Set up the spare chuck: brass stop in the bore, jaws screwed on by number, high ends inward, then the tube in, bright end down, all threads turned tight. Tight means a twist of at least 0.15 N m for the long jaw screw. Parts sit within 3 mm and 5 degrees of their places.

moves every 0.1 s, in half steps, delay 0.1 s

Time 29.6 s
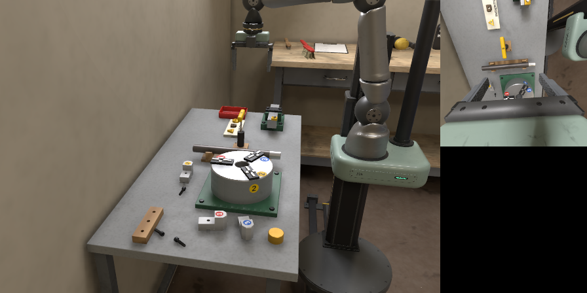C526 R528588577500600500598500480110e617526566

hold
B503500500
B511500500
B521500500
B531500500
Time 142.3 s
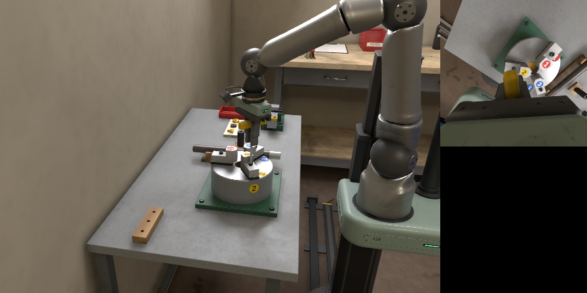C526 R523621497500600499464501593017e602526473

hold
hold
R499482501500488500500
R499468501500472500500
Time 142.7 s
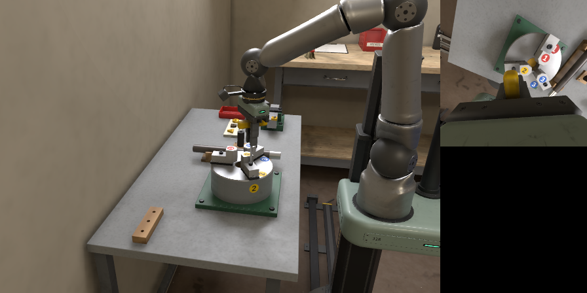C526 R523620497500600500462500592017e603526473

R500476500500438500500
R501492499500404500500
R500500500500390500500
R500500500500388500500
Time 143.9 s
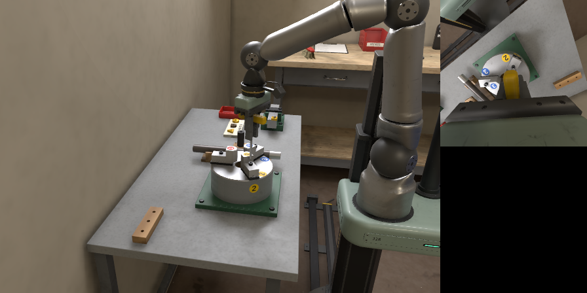C526 R523617497500600499454499411017e604526475

R500498500500386500500
R499498499501386501500
R500500500501388501500
R501500501500386500500
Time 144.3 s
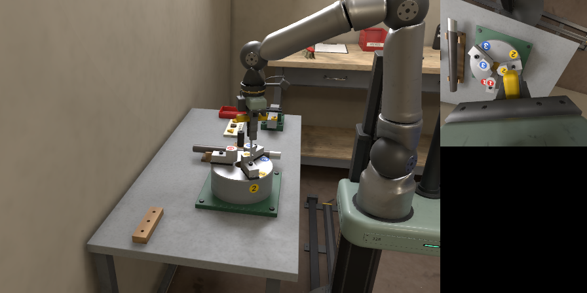C526 R523617497500600500548500413017e605526475

R500500500500386500500
R500500500500386500500
R500500500500386500500
R499500501500386500500
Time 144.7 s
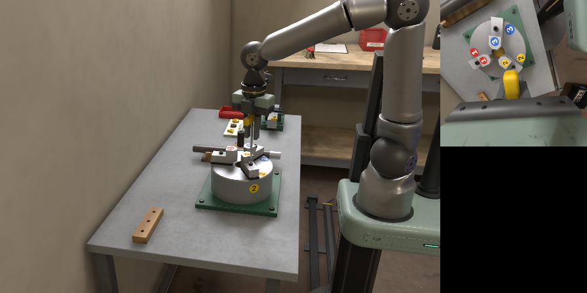C526 R523617497500600500596500470017e604526475

R499500501500386500500
R500500500500388500500
R500498500500388500500
R500498500500394500500
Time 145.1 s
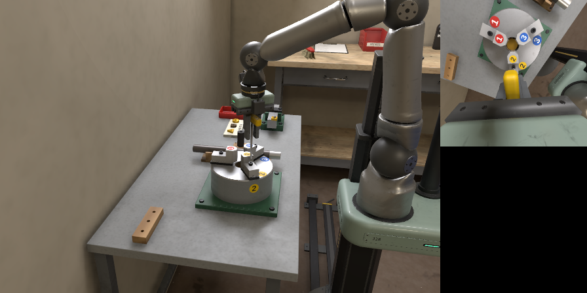C526 R523617497500600500578499563017e604526475

R499500499500434500500
hold
R500500500500496500500
hold
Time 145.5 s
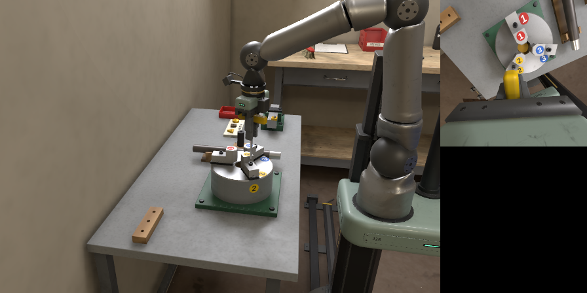C526 R523617497500600500556499583017e604526475

hold
R500508500
R501516501
R501520501
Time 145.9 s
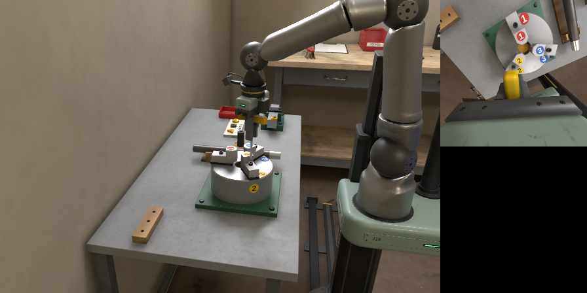C526 R523619497500600500556499583017e604526475

R500518500500508500500
R499512499501550501500
R501504501501594501500
R501500501500610500500
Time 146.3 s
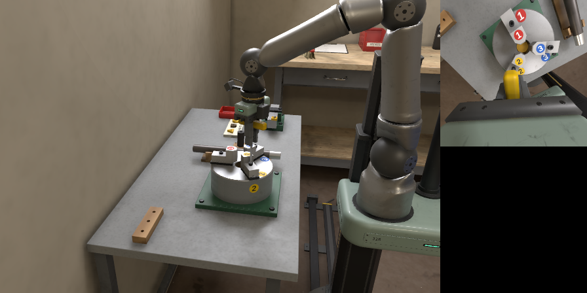C526 R523621497500600501576500565017e603526474

R501500501500614500500
R500500500500616500500
R500500500500616500500
R500500500501616499500
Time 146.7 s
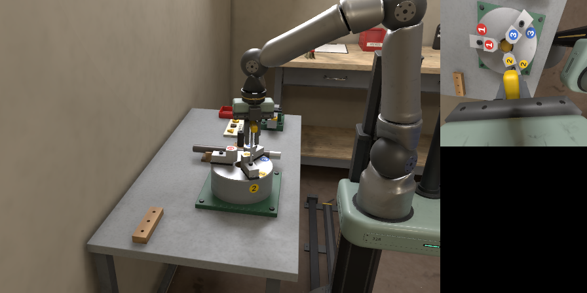C526 R523621497500600500599500483017e602526474

R500500500501616499500
R500500500500616500500
R500500500500616500500
R500500500500616500500
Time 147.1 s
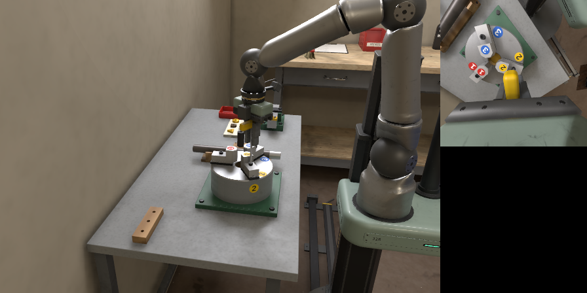C526 R523621497500600500549500413017e602526474

R500500500500616500500
R500500500500616500500
R500500500500614500500
R500500500500616500500
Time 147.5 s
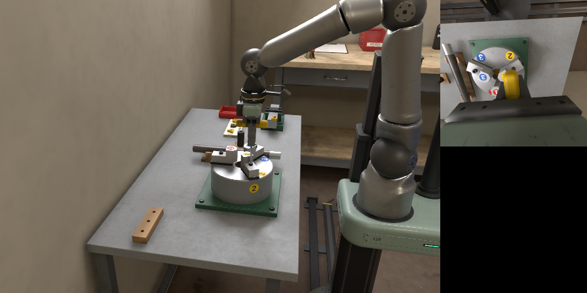C526 R523621497500600500463500407017e602526473

R500500500500616500500
R500500500501616499500
R500500500500616500500
R500500500500614500500
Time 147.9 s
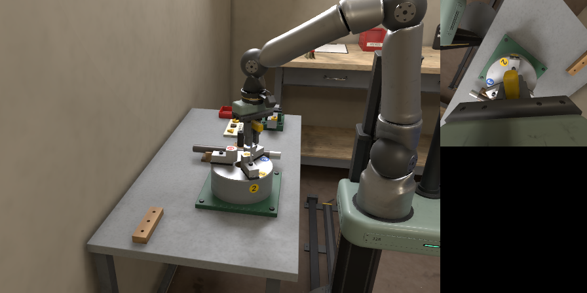C526 R523621496500600500405500470017e602526473

R500500500500614500500
R500500500500616500500
R501500501500616500500
R500500500500616500500
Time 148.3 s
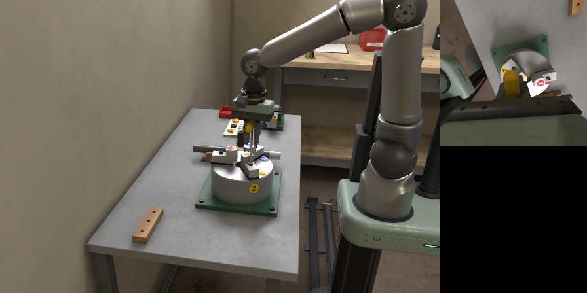C526 R523621497500600500423500564017e602526472

R500500500500608500500
R500500500500566500500
R500500500500522500500
hold
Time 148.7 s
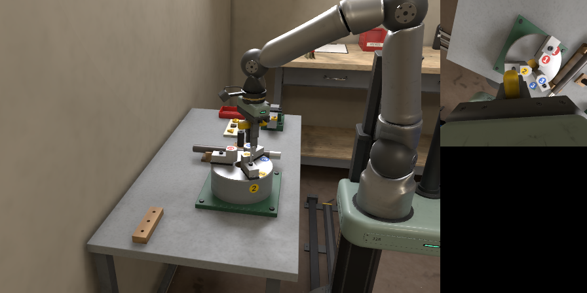C526 R523621497500600500464500593017e602526471

hold
R500482500500490500500
R500468500500474500500
R501476501500438500500
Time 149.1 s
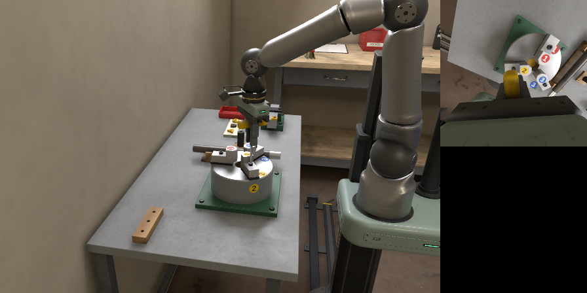C526 R523619497499600500459500591017e604526473

R500492500500404500500
R500498500500388500500
R500500500500386500500
R500500500500388500500
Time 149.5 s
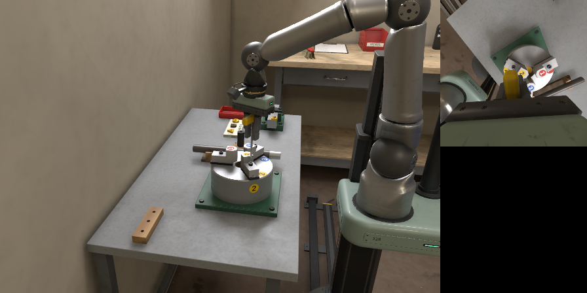C526 R523617497499600500405499531017e605526474

R500500500501388499500
R500500500501386499500
R500500500500386500500
R501500501500386500500
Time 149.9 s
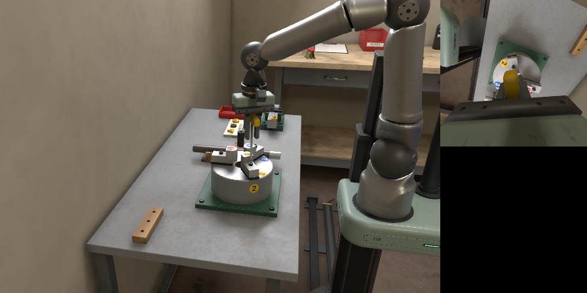C526 R523617496500600500410500457017e604526474

R501500501500386500500
R500500500500386500500
R500498500500386500500
R500498500501386499500
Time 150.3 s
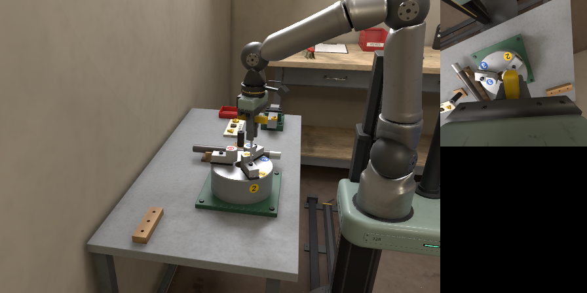C526 R523617497500600500475500403017e604526475

R500500500501388499500
R500500500500388500500
R500500500500386500500
R500500500500386500500
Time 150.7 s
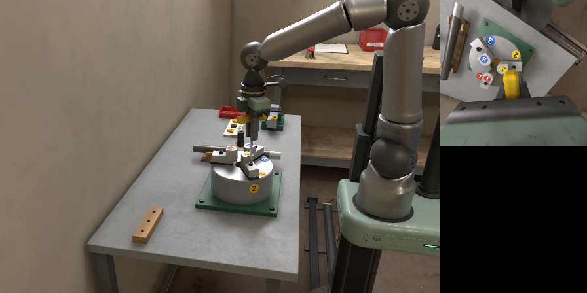C526 R523617497500600500566500425017e604526475

R500500500500386500500
R500500500500386500500
R500500500500386500500
R500500500500386500500
